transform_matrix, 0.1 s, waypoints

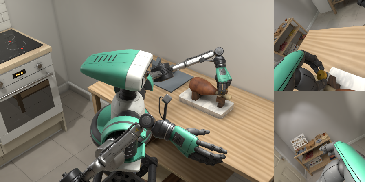R 348 -398 534, 88 28 -38, 33 -94 8, 96, tips 15 -12 123, 21 106 124, 4 106 125, -13 107 122, -28 104 102. L 487 443 155, 1 0 -100, -20 98 -1, 20, tips 16 -30 124, 24 -64 125, 6 -64 125, -10 -43 56, -22 -42 51. Base. Camera 213 -1267 1325, -10 82 -56, 100 7 -6
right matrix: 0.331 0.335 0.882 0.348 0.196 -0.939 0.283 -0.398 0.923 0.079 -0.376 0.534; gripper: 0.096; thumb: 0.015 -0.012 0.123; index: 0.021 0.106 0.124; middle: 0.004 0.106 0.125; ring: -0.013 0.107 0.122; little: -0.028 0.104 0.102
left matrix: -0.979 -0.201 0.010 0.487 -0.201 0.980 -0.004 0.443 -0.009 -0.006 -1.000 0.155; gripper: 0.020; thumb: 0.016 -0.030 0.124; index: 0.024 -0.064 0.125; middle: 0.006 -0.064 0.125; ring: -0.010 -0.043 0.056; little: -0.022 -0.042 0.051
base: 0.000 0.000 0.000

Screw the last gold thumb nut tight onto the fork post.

right matrix: 0.329 0.335 0.883 0.347 0.195 -0.939 0.283 -0.399 0.924 0.079 -0.375 0.534
left matrix: -0.986 -0.168 0.001 0.485 -0.168 0.986 0.004 0.443 -0.002 0.004 -1.000 0.155; gripper: 0.023; thumb: 0.016 -0.029 0.124; index: 0.024 -0.066 0.125; ring: -0.010 -0.042 0.056; little: -0.021 -0.041 0.052
